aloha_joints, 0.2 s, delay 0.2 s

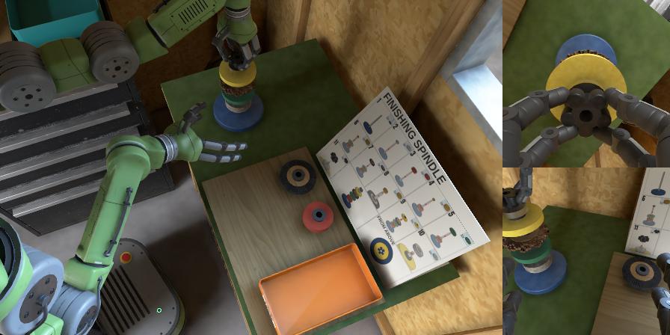R joints -31 -50 82 86 133 74 -84, 539 -40 240, 87 6 -50, 7 -100 1, 126, tips 18 -74 147, 18 74 147, -18 74 147, -18 -74 147. L joints -8 73 -3 41 122 145 57, 706 110 245, 0 0 -100, -29 96 0, 30, tips 19 23 146, 18 -23 146, -18 -14 144, -18 14 144. Torso joints 734. Base. Camera 283 -482 1073, 28 34 -90, 80 -60 2
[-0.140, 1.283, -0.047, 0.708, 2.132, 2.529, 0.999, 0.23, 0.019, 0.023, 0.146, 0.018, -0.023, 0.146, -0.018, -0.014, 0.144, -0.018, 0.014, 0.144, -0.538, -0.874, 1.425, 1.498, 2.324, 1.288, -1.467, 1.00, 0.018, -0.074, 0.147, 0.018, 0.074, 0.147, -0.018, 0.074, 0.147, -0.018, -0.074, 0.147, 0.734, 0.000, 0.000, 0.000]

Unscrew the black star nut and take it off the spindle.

[-0.138, 1.312, -0.112, 0.749, 2.123, 2.544, 1.926, 0.11, 0.019, 0.010, 0.142, 0.018, -0.005, 0.140, -0.018, -0.012, 0.144, -0.018, 0.012, 0.144, -0.537, -0.874, 1.424, 1.498, 2.325, 1.287, -1.467, 1.00, 0.018, -0.074, 0.147, 0.018, 0.074, 0.147, -0.018, 0.074, 0.147, -0.018, -0.074, 0.147, 0.734, 0.000, 0.000, 0.000]
